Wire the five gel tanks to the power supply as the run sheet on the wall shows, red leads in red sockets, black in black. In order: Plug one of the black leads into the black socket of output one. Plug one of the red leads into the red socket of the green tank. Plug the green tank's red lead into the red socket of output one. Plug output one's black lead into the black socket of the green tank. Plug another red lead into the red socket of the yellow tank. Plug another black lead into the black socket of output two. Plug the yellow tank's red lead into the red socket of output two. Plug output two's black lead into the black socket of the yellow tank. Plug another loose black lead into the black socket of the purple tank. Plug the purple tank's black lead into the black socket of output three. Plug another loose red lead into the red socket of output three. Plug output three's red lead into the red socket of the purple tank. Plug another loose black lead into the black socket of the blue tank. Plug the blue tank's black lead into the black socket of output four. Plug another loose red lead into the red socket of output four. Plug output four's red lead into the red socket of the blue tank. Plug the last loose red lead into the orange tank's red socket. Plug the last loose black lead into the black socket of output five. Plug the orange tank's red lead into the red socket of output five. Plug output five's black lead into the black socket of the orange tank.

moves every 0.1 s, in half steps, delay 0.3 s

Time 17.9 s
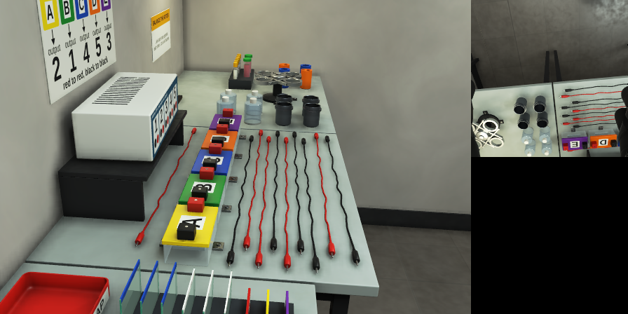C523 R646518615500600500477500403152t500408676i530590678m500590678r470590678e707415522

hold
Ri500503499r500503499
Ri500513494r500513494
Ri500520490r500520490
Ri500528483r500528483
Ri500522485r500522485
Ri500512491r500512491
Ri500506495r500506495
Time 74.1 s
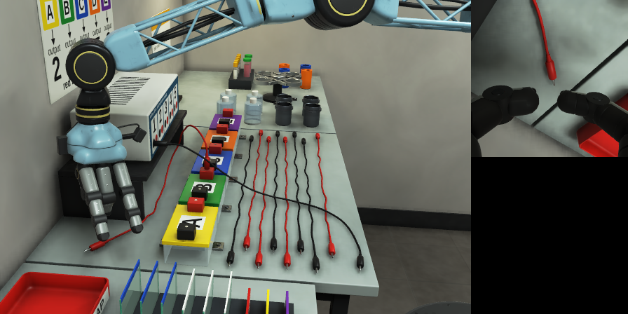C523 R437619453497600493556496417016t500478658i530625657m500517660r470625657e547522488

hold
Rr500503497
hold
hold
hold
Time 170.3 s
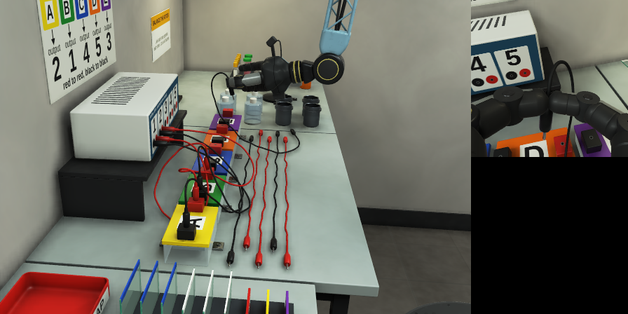C523 R497589583404519520523515596000t500487656i530626656m500509658r470626656e587459567

R491558527513502513500e467590524
R497544510508502507500
R502524501
hold
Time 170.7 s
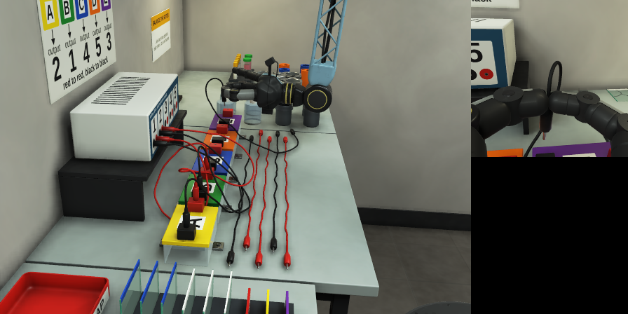C523 R492599597402499519519502598000t500487656i530626656m500509658r470626656e577482577

hold
hold
R500502500
R501506498
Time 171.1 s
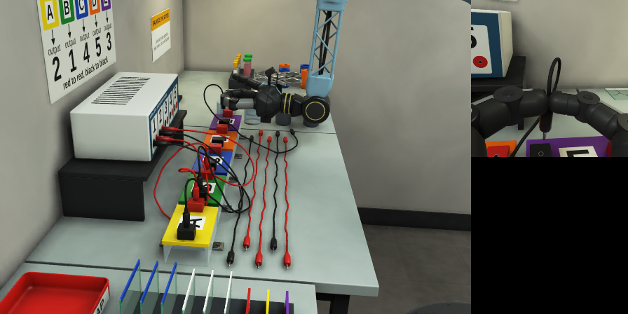C523 R492603597402497520520500598000t500487656i530626656m500509658r470626656e575490579

R504510498
R504510498
R504510498
R504510498
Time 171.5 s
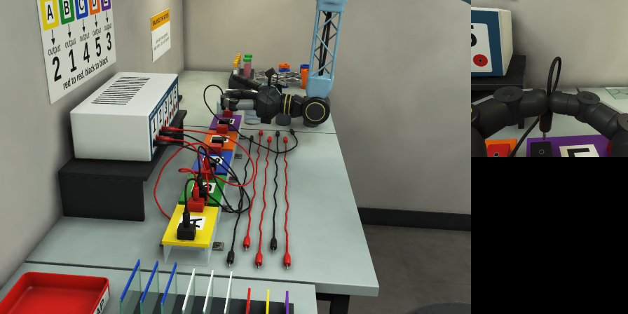C523 R492604597402497520520500598000t500487656i530626656m500509658r470626656e574491579

R504512498
R499510497
R496510500
R495508501
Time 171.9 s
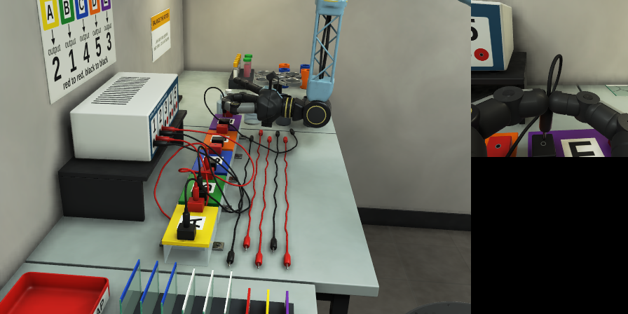C523 R493606596402497520520500598000t500487656i530626656m500509658r470626656e574493580

R495508501
R495506501
R497506501
R503506499
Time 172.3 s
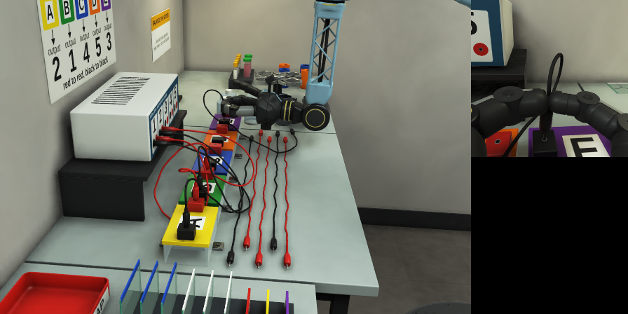C523 R492609596402497520520500598000t500487656i530626656m500509658r470626656e573496580

R508506498
R510506495
R510506495
R510506495
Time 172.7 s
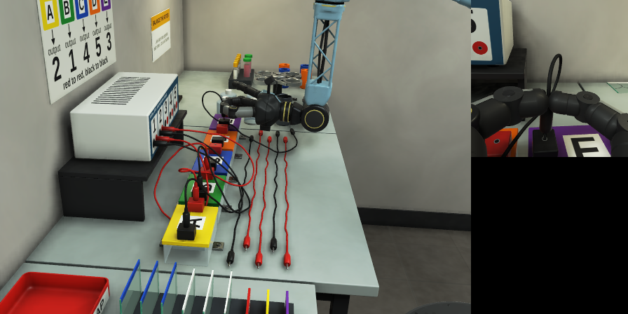C523 R492609596402497520520500598000t500487656i530626656m500509658r470626656e573496580

R509506496
R507508497
R503512499
R502516501
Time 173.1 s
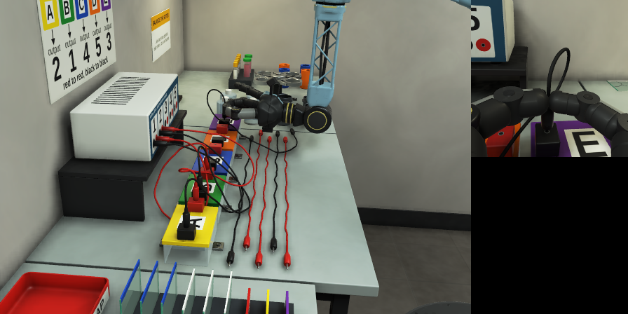C523 R494610595402497520520500598000t500487657i530626656m500509659r470626656e573497580

R502518501
R503520499
R503516499
hold
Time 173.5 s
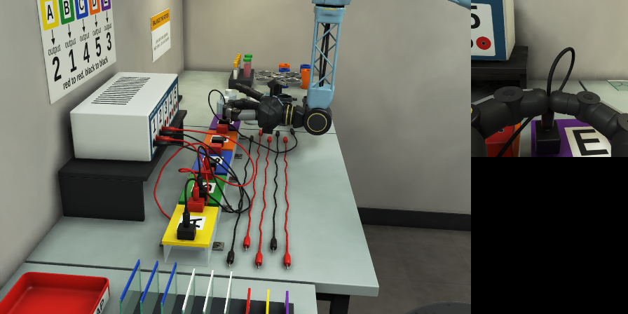C523 R494611595402496520520500598000t500487657i530626656m500509659r470626656e573498581

hold
R503512499t500496501i500499501m500505501r500499501
R503508499t500492502m500510501
R502506501t500489502i500499501m500513501
R500504500500500500500t500490502m500509501
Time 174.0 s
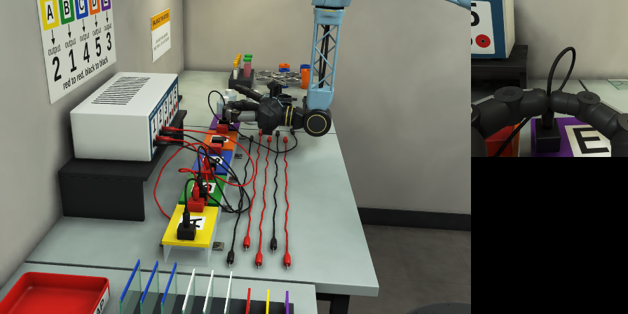C523 R494612595402496520520500598000t500487657i530626656m500509659r470626656e572499581

R498496499t500496500m500502500
R501494498t500501500m500498500
hold
R504500500
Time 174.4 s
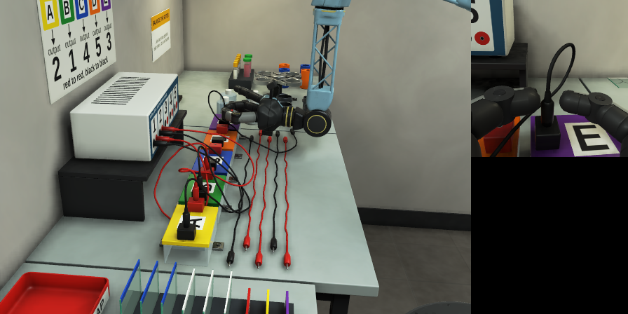C523 R494612595402496520520500598020t500478658i530625657m500520660r470625657e572499581

R510500499t500501500
R518498497e499496497
R532490498502500497500e503482495
R548480498505500491500
